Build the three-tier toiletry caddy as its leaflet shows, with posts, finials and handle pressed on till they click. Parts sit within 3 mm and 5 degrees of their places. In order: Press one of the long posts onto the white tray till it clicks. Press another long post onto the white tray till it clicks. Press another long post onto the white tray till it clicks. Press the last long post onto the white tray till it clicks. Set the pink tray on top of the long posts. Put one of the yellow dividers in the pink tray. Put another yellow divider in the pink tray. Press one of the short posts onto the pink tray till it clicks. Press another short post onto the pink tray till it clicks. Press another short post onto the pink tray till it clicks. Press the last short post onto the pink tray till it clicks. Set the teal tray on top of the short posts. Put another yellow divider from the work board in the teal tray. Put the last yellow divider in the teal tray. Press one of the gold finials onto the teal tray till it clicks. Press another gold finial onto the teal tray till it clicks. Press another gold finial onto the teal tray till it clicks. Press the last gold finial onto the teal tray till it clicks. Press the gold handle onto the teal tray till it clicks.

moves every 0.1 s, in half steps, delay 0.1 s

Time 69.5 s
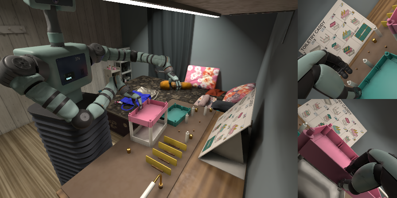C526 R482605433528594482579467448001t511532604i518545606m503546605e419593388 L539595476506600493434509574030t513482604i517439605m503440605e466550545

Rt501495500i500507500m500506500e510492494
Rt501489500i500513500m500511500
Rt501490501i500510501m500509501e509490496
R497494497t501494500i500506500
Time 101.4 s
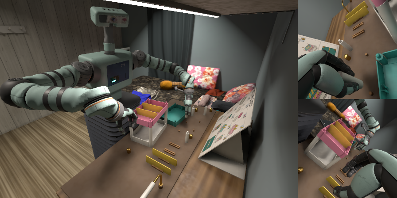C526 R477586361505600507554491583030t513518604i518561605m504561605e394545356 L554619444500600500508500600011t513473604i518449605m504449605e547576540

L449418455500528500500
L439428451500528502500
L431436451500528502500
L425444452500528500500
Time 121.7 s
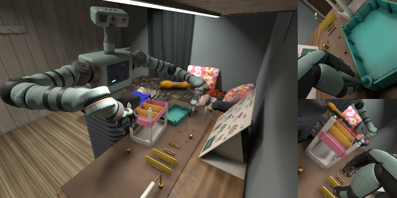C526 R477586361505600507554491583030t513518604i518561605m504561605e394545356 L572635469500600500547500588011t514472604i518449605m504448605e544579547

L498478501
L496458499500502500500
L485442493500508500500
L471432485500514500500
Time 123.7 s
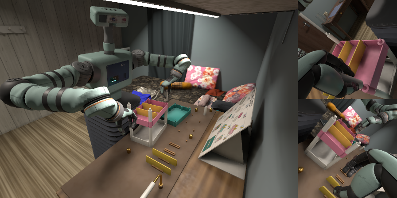C526 R476586360505600507554491583030t513518604i518561605m504561605e394545356 L521589439500600501585499553011t513473604i518450605m504449605e551560519

Lt501489497
hold
hold
Lt500488497i499506498
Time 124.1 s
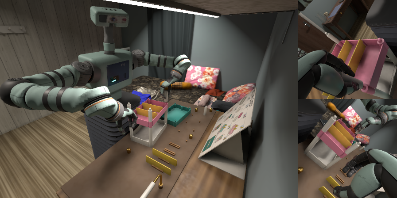C526 R476586361505600507554491583030t513518604i518561605m504561605e394545356 L521590439500600500585500553011t514473605i518450605m504449605e551561519

L501498504m500507497
hold
hold
hold
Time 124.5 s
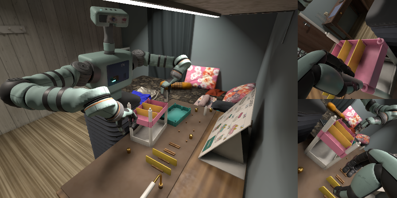C526 R476586360505600507554491583030t513518604i518561605m504561605e394545356 L521590439500600500585500553010t514473605i518450605m503449605e551561520

L499498504
L501502504
L501508504
L501514504
L499510504
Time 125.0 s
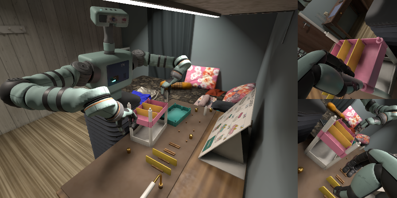C526 R476586360505600507554491583030t513518604i518561605m504561605e394545356 L521591439500600500585500553010t514473605i518450605m503449605e551561520

hold
hold
hold
L500500502t500494498i500503499m500503498
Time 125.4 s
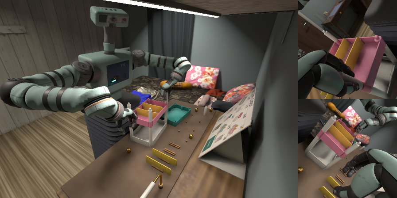C526 R476586360505600507554491583030t513518604i518561605m504561605e394545356 L521592440500600500585500553010t514473605i518450605m503449605e551563520

L500504502t500499500i500500501m500501500
Lt500501500i500499500m500499500
L499500504t500501500i500498500m500498500
L499500504498502501500t500502500i500498500m500498500
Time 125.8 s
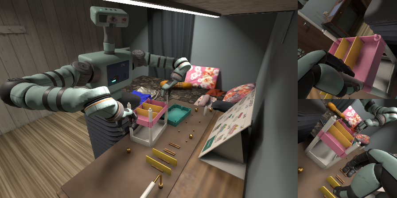C526 R476586360505600507554491583030t513518604i518561605m504561605e394545356 L521593439500600500585500553013t514474605i518449606m503448605e551563520

L501502504497500505500t500503500i500497500m500497500
L503508505493500513500t500507500i500493500m500493500
L503514505487500520500i500494500m500495500
L503516505487500522500t499503499
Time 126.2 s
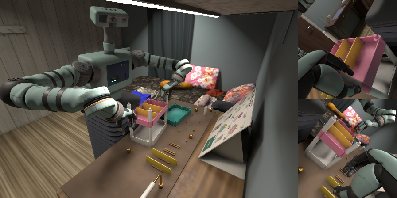C526 R476586360505600507554491583030t513518604i518561605m504561605e394545356 L522595440493600496585508553023t513479605i518444605m503443605e550566522

L503514505487500520500
L501516504491500512500
L500518502497500505500
L500518502
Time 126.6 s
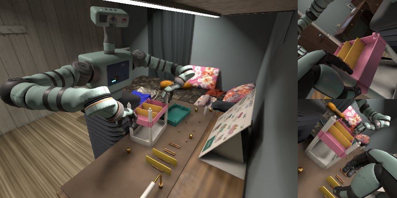C526 R477586361505600507554491583030t513518604i518561605m504561605e394545356 L522599440481598488583522551027t513480604i518441606m503441605e549574526

L500520502500500500500
L500518502
hold
L500516502
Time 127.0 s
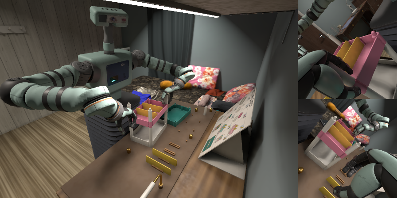C526 R476586361505600507554491583030t513518604i518561605m504561605e394545356 L522600440480597487583523551027t513480604i518441606m503441605e548575526

hold
L499512504t500503500i500497500m501497500
L499496504i500496500
L500472502i500497500
L498440501
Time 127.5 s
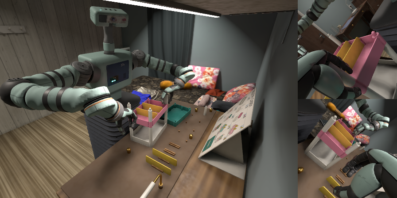C526 R476586360505600507554491583030t513518604i518561605m504561605e394545356 L522599440480597488583523551032t513483604i518438606m504439605e549574526

L497416503
L497412503
L503420505500498500500
L531446515502488499500
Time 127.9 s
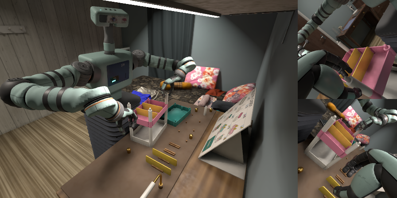C526 R476586361505600507554491583030t513518604i518561605m504561605e394545356 L522584440481597488583522552033t513483604i518438606m504438605e551566525

L563472529504476499500
L582498537505470497500
L589518541505468495500
L587528541507466497500
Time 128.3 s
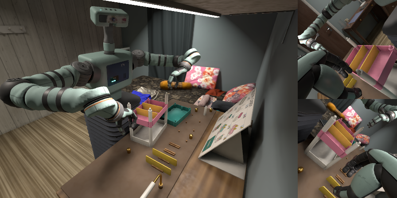C526 R477586360505600507554491583030t513518604i518561605m504561605e394545356 L536579446485598488572519567033t513483604i518438606m504438605e551560535

L586532538507466496500
L584538538507468496500
L582542535507468496500
L582544535507466496500
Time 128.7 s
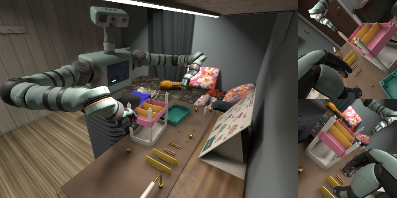C526 R476586361505600507554491583030t513518604i518561605m504561605e394545356 L553585453489599490556515582033t513483604i518438606m504438605e550561542

L580546535507466496500e496500519
L578548534508466494500e494506517
L578548534508466494500e496512509
L578552534507466496500
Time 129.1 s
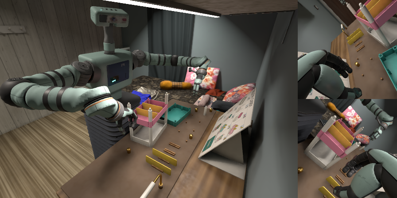C526 R477586361505600507554491583030t513518604i518561605m504561605e394545356 L572596461494600493533508594033t513483604i518438606m504438605e548562547

L574554534507468496500
L569560530505468495500
L560564524505468495500
L538558515505476495500
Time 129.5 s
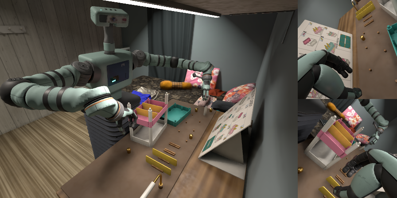C526 R477586361505600507554491583030t513518604i518561605m504561605e394545356 L589609468498600497509503600033t513483604i518438606m504438605e548566548

L515548507503488497500
L501528502501494496500
L498508500500498498500
hold
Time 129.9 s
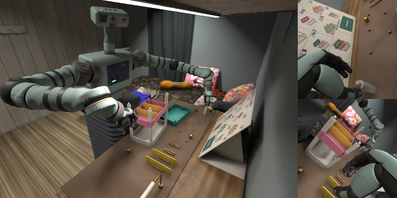C526 R477586361505600507554492583030t513518604i518561605m504561605e394545356 L594620470500600500497500600033t513483604i518438606m504438605e547570547

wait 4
L498496500
hold
hold
hold
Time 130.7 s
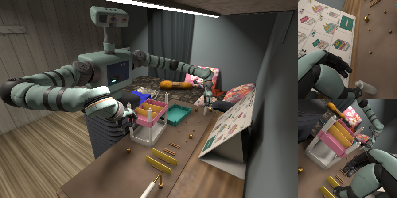C526 R477586361505600507554491583030t513518604i518561605m504561605e394545356 L594620470500600500497500600033t513483604i518438606m504438605e547570547

L498518501t500495500i500506500m500505500
L497540503
L497550503t500495500i500506500m500505500
L498550501t500496500i500506500m500505500
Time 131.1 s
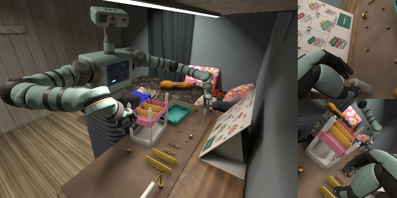C526 R477586361505600507554491583030t513518604i518561605m504561605e394545356 L594626470500600500497500600024t513479604i518443606m504442605e546573546

L498540501t500496500i500506500m500505500
L498528501t500496500i500506500m500505500
L498514501t500496500i500507500m500505500
Lt500496500i500507500m500505500
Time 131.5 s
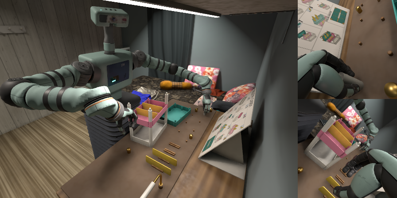C526 R477586361505600507554491583030t513518604i518561605m504561605e394545356 L594634470500600500497500600013t513475604i518450606m504448606e545578544

Lt500498499i500503498m500501499
L500498502t501492497i499505497m500502498
Lt501487496i499507497m500503498
Lt501490497i499505498m500502499
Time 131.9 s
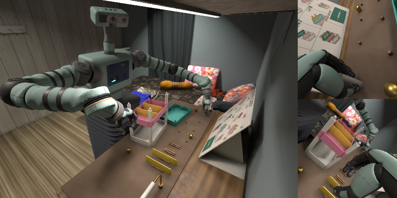C526 R476586361505600507554491583030t513518604i518561605m504561605e394545356 L594635470500600500497500600012t513474604i518451605m504449605e545578544

Lt500492498
Lm500503499
Li500506498
hold
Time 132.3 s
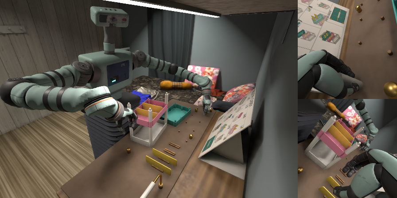C526 R477586361505600507554491583030t513518604i518561605m504561605e394545356 L594634470500600500497500600011t513474604i517451605m504449605e545578544

hold
L496478501
L492458500500502500500
L474444498500510500500
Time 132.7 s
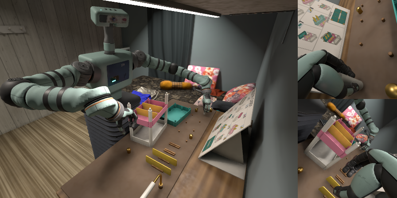C526 R477586361505600507554491583030t513518604i518561605m504561605e394545356 L594632470500600500498500600011t513474604i518451605m504449605e545577545

L452436495500520500500
L432438491500526500500e503466521
L417444487500526500500t501490497
L409450487500528502500t501489496i499507497m500504498
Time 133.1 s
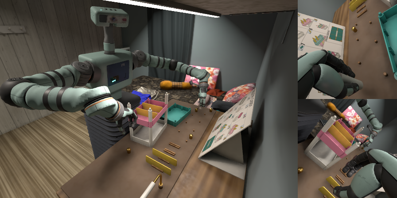C526 R477586361505600507554491583030t513518604i518561605m504561605e394545356 L582619468501600500513500599011t513474604i518451605m504449605e546571550

L407456487500528502500t501488496i499508497
L407458487500528502500m500505498
L405458486500528502500
L403458486500528502500
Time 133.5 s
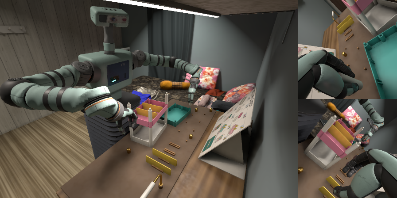C526 R477586361505600507554491583030t513518604i518561605m504561605e394545356 L562610465501600500533500595010t513473604i517452605m503449605e546566554

L403460486500528502500
L403462486501528502500
L403460486501528502500
L403460486500528502500
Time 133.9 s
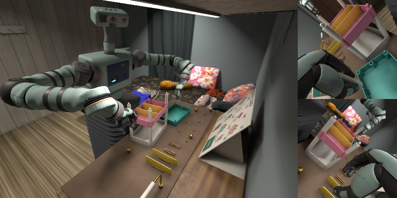C526 R477586361505600507554492583030t513518604i518561605m504561605e394545356 L541602461501600500551499586010t513473604i517452605m503449605e547562552

L403462486500528502500
L403462486500528502500
L403460486500528502500
L403460486500528502500
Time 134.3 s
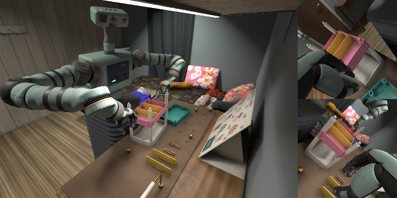C526 R477586361505600507554492583030t513518604i518561605m504561605e394545356 L520594458501600500568500573010t513473604i517452605m503449605e549560545

L403464486500528502500
L407470487500528502500
L418480489500524502500
L446498494500516502500
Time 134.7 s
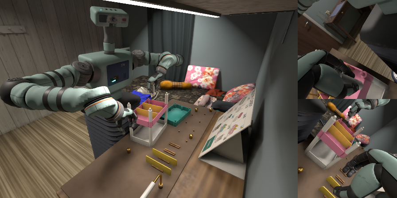C526 R476586360505600507554492583030t513518604i518561605m504561605e394545356 L500587454500600500582500558010t513473604i517452605m503449605e552557531

L473514500500510500500t500490498i500507498
L491514502t499492498i500506498m501503499
L497504503
hold
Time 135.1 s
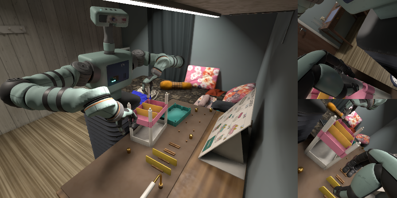C526 R476586360505600507554491583030t513518604i518561605m504561605e394545356 L495590453500600500585499552011t512474604i518452605m504449605e552559525

Lt501491498
hold
hold
hold
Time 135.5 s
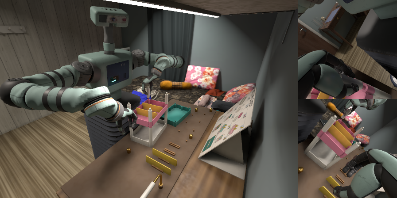C526 R476586360505600507554491583030t513518604i518561605m504561605e394545356 L495589453500600500585500552011t512474604i518452605m504449605e552559525

L501498504
hold
hold
hold
L500500502496500499500
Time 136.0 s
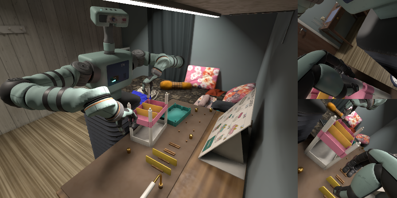C526 R476586360505600507554491583030t513518604i518561605m504561605e394545356 L495590454500600500585500552011t512474604i518452605m504449605e552559525

L497504503497500497500
L497510503
L499514504498500500500
L499508504t502491498i500504499
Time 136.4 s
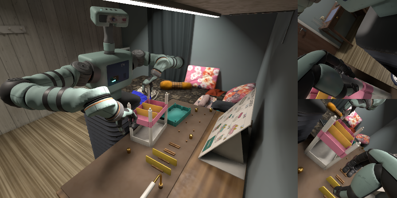C526 R476586360505600507554491583030t513518604i518561605m504561605e394545356 L495592454502600499585499552011t512474604i518452605m504449605e551560525

hold
L500498502
hold
Lt501494498
